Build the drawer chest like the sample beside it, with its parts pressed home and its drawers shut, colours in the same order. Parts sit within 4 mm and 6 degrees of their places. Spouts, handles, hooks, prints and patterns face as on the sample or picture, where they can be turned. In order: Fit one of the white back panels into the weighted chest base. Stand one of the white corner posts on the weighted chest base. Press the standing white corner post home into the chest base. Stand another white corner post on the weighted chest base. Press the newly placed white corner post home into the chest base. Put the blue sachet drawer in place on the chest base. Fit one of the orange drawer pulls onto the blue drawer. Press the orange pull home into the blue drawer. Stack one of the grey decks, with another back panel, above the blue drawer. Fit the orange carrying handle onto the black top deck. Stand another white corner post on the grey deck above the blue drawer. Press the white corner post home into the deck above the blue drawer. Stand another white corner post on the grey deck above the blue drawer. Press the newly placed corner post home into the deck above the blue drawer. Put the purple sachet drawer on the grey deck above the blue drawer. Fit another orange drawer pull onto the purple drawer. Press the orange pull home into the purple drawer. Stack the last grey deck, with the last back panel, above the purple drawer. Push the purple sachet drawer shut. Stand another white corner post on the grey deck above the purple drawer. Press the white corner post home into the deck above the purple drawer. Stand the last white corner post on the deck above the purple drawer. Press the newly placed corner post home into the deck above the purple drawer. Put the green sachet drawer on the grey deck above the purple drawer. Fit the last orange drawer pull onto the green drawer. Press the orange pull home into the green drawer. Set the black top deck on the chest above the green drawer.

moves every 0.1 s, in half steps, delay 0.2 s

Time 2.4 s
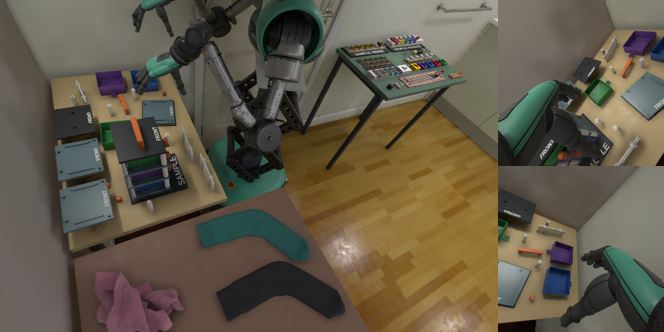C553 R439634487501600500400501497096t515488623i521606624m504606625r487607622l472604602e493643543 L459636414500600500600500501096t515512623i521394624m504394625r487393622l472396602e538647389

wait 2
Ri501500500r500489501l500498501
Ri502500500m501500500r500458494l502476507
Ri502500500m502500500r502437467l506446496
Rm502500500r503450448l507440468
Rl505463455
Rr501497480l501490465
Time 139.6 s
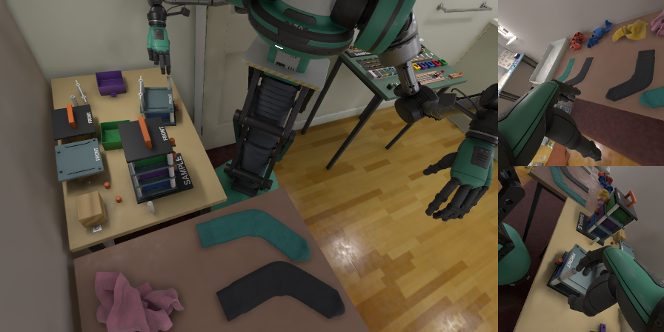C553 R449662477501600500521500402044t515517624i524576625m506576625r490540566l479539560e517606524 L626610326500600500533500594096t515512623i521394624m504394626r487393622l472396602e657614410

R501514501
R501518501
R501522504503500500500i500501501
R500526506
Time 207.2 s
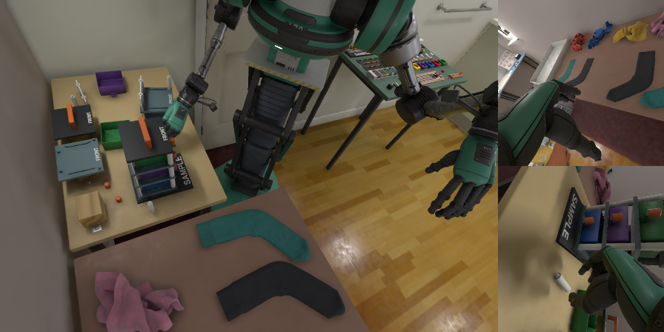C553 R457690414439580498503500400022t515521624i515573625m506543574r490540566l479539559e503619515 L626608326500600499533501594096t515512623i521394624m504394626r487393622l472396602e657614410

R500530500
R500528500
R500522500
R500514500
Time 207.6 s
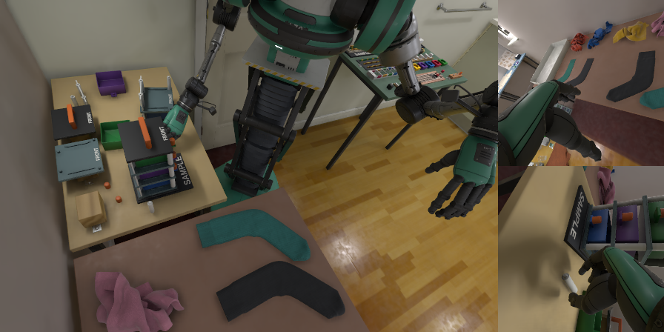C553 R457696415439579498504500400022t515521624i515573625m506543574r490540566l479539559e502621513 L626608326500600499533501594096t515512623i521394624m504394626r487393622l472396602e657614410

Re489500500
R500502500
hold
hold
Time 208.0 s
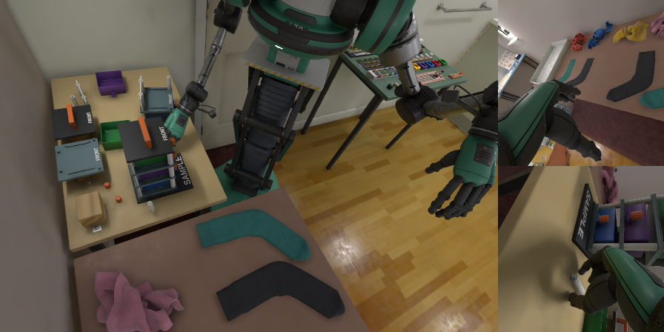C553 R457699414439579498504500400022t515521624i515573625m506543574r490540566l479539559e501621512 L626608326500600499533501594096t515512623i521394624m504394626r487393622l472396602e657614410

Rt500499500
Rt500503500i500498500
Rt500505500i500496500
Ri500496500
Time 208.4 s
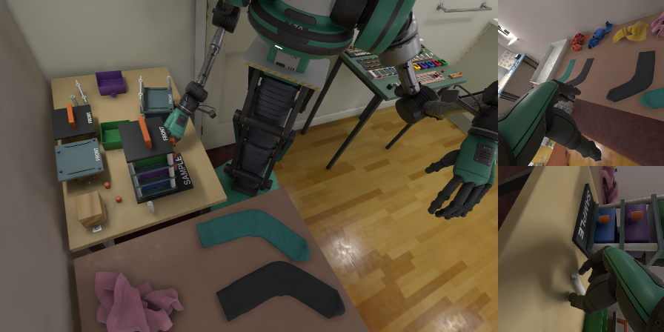C553 R457699414439579498504500400022t515521624i515573625m506543574r490540566l479539559e501621512 L626608326500600499533501594096t515512623i521394624m504394626r487393622l472396602e657614410

Rt500504500i500496500
Rt500503500i500496500
Rt500503500i500496500
Rt500504500i500496500
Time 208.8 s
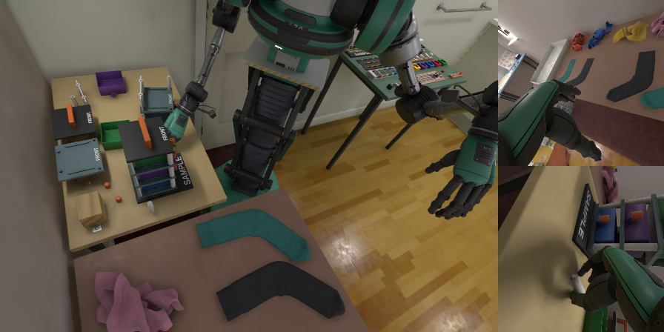C553 R457699414439579498504500400015t515526624i515569625m506543574r490540566l479539559e501621512 L626608326500600499533501594096t515512623i521394624m504394626r487393622l472396602e657614410

Ri500495500
Rt500504500i500495500
Rt500503500i500495500
Rt500504500i500495500
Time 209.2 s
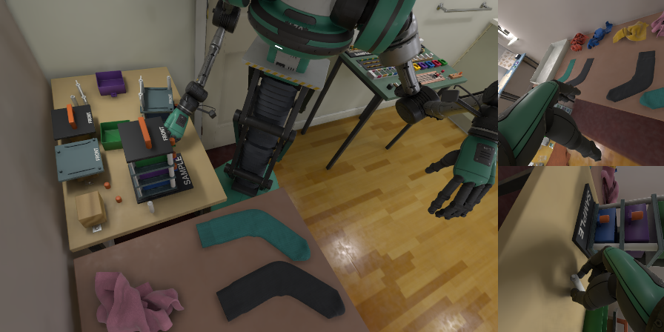C553 R457699414439579498504500400008t515530624i515563625m506543574r490540566l479539559e501621512 L626608326500600499533501594096t515512623i521394624m504394626r487393622l472396602e657614410

Rt500504500i501495500
Rt500501500i500498500
Rt500504499i501494498m500500499r500500499
Rt501509497i502490496m500500497r500500497l500500497
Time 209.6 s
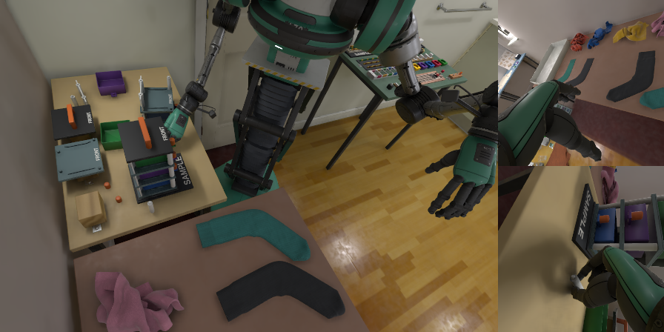C553 R457699414439579498504500400004t515533625i516560626m506543574r490540566l479539559e501621512 L626608326500600499533501594096t515512623i521394624m504394626r487393622l472396602e657614410

Rl501500497
Rt501506498i501495498m500500497r500500497
Rt500504499i500497499m500500497r500500497l500501498
Rm500500497l500500498
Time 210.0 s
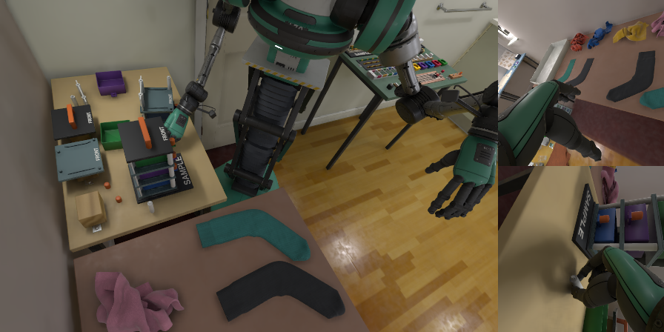C553 R457699414439579498504500400003t515533624i516558625m506543572r491540563l479539557e501621512 L626608326500600499533501594096t515512623i521394624m504394626r487393622l472396602e657614410

Rm500500497r499501498l500501498
hold
R500496500
R500478500
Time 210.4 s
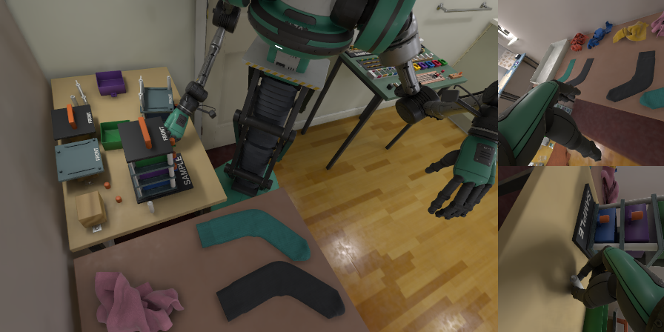C553 R457699414439579498504500400003t515533624i516559625m507544568r490541561l479540554e501621512 L626608326500600499533501594096t515512623i521394624m504394626r487393622l472396602e657614410

R499458501501500496500
R500446500506500486500
R503446497510500473500
R504456496513500465500t501505499i501496499r500501499
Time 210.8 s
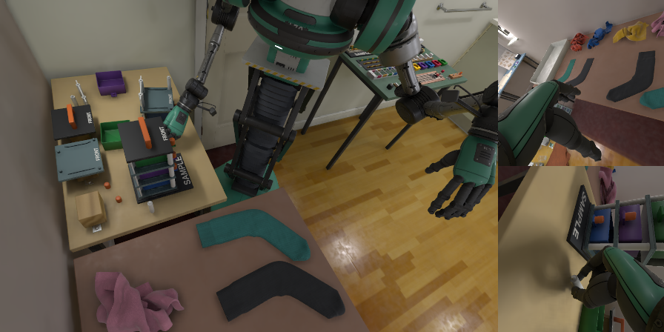C553 R457693415441581499504501400003t515533624i516559625m507544568r490541560l479541554e495618516 L626608326500600499533501594096t515512623i521394624m504394626r487393622l472396602e657614410

R504466496513498465500t501506498i501494498m500500499
R501474496511496463500t501507498i501493498m500501498r500501498l500500499
R499478496510496462500t501506498i501494498m500500497r500501498l500500498
R496482496510496462500t501507498i501493498m500501498r500501498
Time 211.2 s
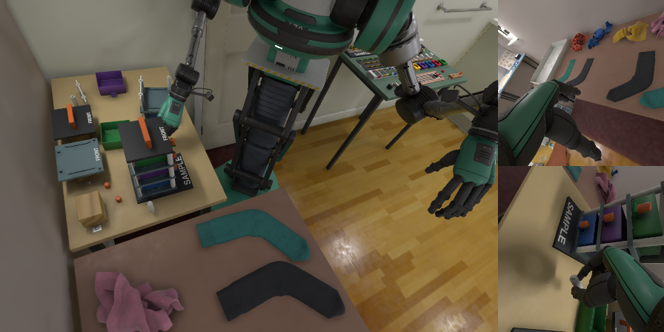C553 R458685414462592505506508401003t515533624i516559625m507544567r490542560l479541554e474610515 L626608326500600499533501594096t515512623i521394624m504394626r487393622l472396602e657614410

R494486497508494463500t501508498i501492498m500500498r500501498l500501499
R493490496508492463500t501507498i501494498
R490494496508492463500t501506498i501495498m500500499
R489494494507492462500t501507498i501494498e446462466
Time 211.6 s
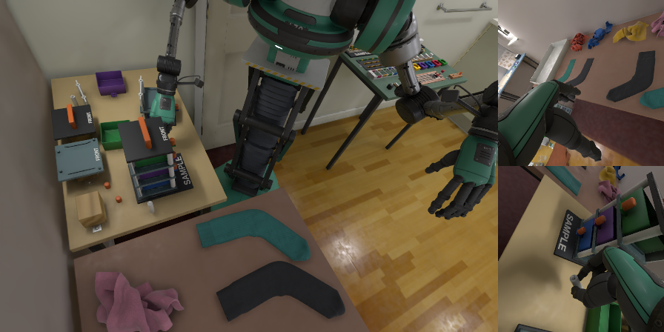C553 R458682414487599511513512402003t516533624i516559625m507545564r490543557l478541552e456600510 L626608326500600499533501594096t515512623i521394624m504394626r487393622l472396602e657614410

R490496496507492462500t501508498i501492498e462478468
R492496497508492463500t500507498i500493498
R492496500508492463500t500504499i500496499m500500501
R493496501508490463500m500500502r500499501l501499501
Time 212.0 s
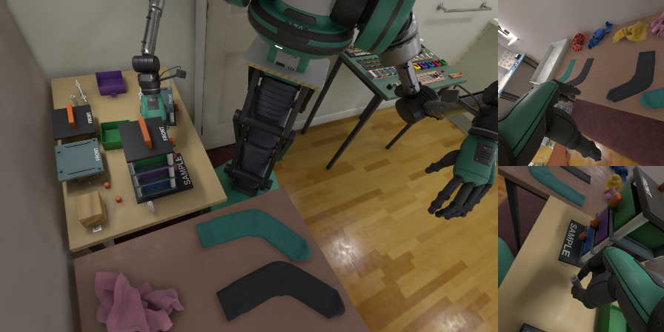C553 R457681413513598516523513403003t516534624i516559625m507545564r490543557l478542552e447595503 L626608326500600499533501594096t515512623i521394624m504394626r487393622l472396602e657614410

R494496506508490463500r500499502
R496496507507490465500m500500502l501499502
R496496510507488465500
R497496511508488466500
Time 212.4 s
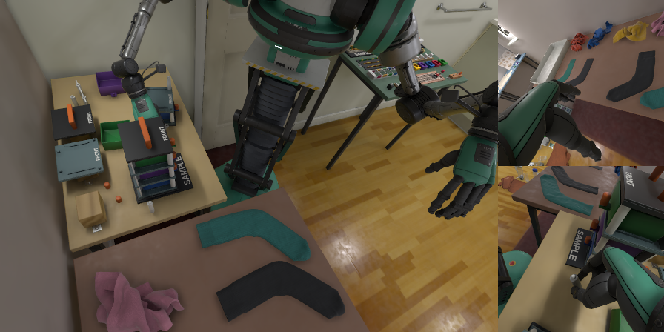C553 R456680414537590523533511406003t516533624i516559625m507545565r490542558l479541553e446600497 L626608326500600499533501594096t515512623i521394624m504394626r487393622l472396602e657614410

R499496516508488466500
R499498518508488466500
R499502521508488466500
R500518520508488469500t500505498i501494498
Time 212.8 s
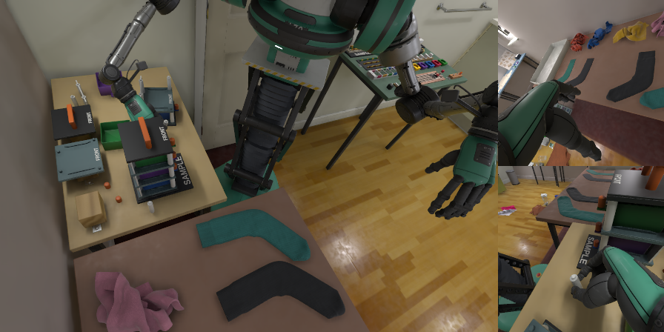C553 R457678417556576532544505410003t516533624i516559625m507545566r490542559l479540554e447606489 L626608326500600499533501594096t515512623i521394624m504394626r487393622l472396602e657614410

R501534518508488475500t500504499i501496499
R501542510506492486500
R501542504
R501528501
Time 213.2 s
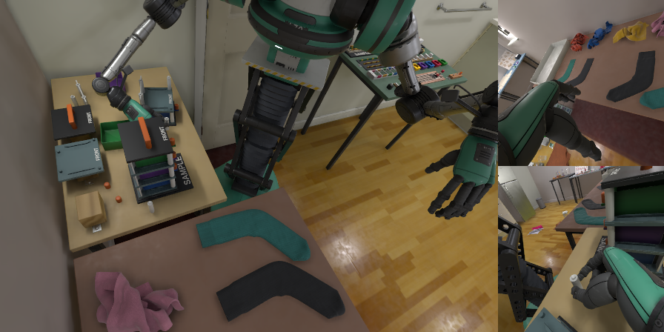C553 R457683421568561541552500415004t516533624i516559625m507545566r490542559l479540554e450613479 L626608326500600499533501594096t515512623i521394624m504394626r487393622l472396602e657614410

Rt500505499i500495499
R500500500500500500500
hold
hold
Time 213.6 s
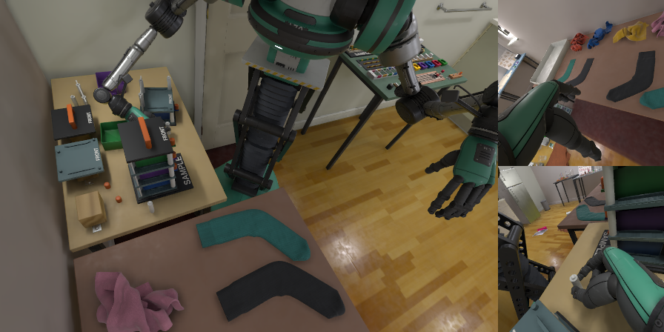C553 R458687421568560542552500415004t515533624i516559626m507545566r490542559l479540554e451615476 L626608326500600499533501594096t515512623i521394624m504394626r487393622l472396602e657614410

R497506500497506500500
R494512503494510497500
R497516503
R500518500
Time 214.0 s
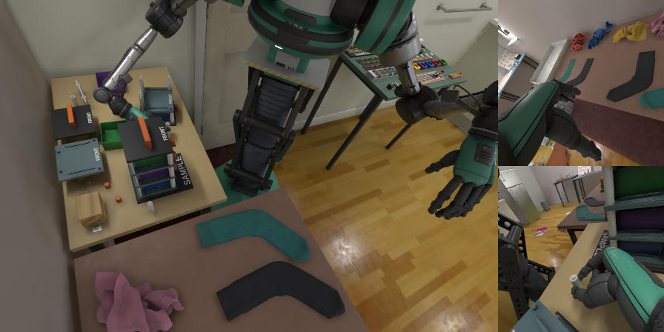C553 R457688421569560539550498413004t515533624i516559626m507545566r490542559l479540554e451616477 L626608326500600499533501594096t515512623i521394624m504394626r487393622l472396602e657614410

R500514500
R500510500
hold
R500502500
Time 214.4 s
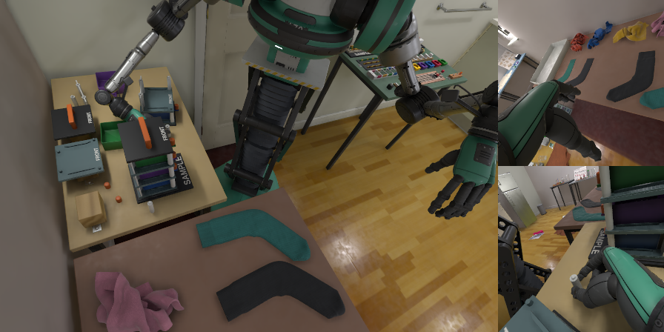C553 R457691422571560537549497413004t515533624i516559626m507545566r490542559l479540554e452617474 L626608326500600499533501594096t515512623i521394624m504394626r487393622l472396602e657614410

hold
hold
R500500500t500503499i500496499
R500502500t500501500i500499500
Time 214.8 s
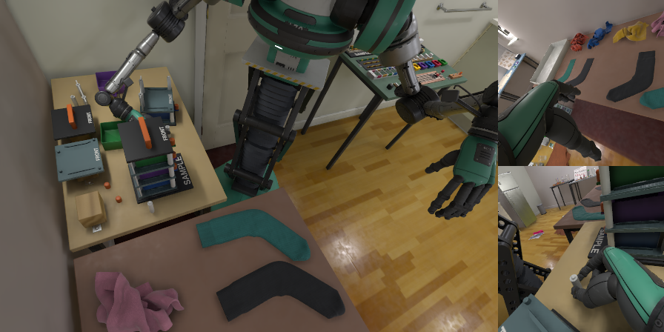C553 R457692422571560537549497413004t515533624i516559626m507545566r490542559l479540554e452617474 L626608326500600499533501594096t515512623i521394624m504394626r487393622l472396602e657614410

Rt500499500i500501500
Rt500499500i500501500
Rt500498500i500502500
Rt500497500i500503500
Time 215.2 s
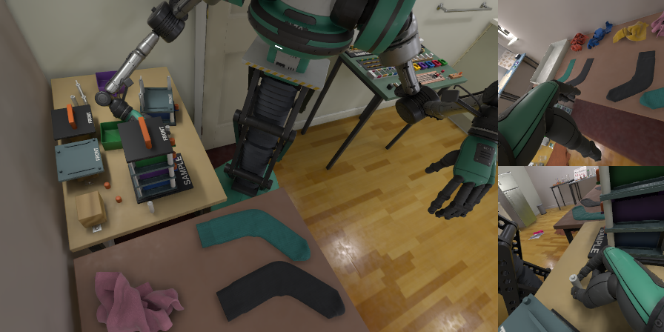C553 R457692422571560537549497413005t515532624i516560626m507545566r490542559l479540554e453617474 L626608326500600499533501594096t515512623i521394624m504394626r487393622l472396602e657614410

Rt500494500i499507500m500500501r500500501l500500501
R500496500t500493500i499509500m500499503r500500502l500499502
R500480500t500495500m500499505r500500503l500499504
R500464500i500503499m499499505l500499504
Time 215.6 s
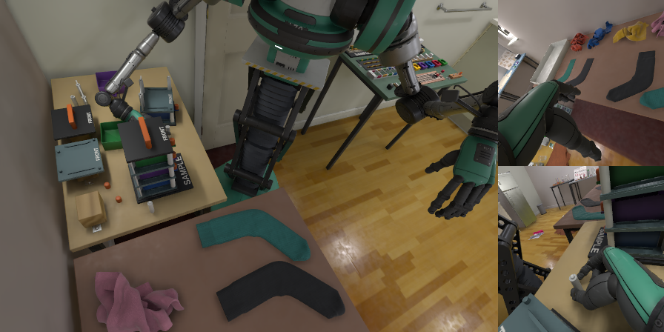C553 R457692422571560537549497413012t515528624i515565626m507545567r490542560l479540554e453617474 L626608326500600499533501594096t515512623i521394624m504394626r487393622l472396602e657614410

R500452500r500500502l501499503
R500446500m500500502r500500502l500500502
R500448500m500500502
R500458500r500500502l500500501
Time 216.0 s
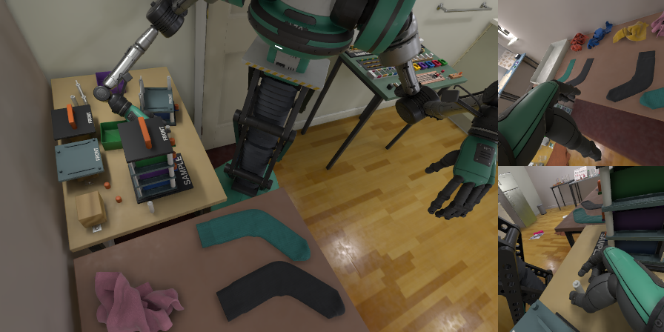C553 R457684422570560537549497413017t515524624i515569625m506543572r490542563l479539559e450613481 L626608326500600499533501594096t515512623i521394624m504394626r487393622l472396602e657614410

R500476500r500499501
R500492500r500499501
Rr500499501
hold
